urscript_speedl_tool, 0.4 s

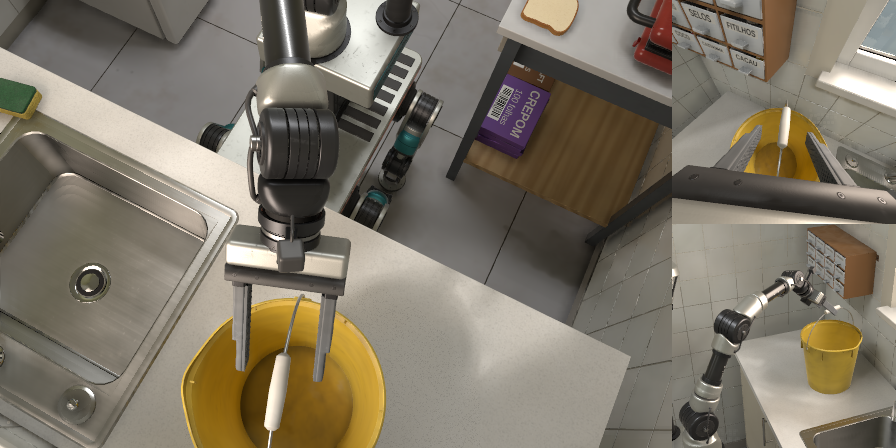R -62 731 72, -10 71 -70, -99 0 14, 80. Camera 1139, 0 95 32, 100 0 0

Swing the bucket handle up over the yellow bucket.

speedl(in_tool([0.032, 0.001, -0.193, 0.00, 0.00, 0.00]), a=5)
rq_move(0)
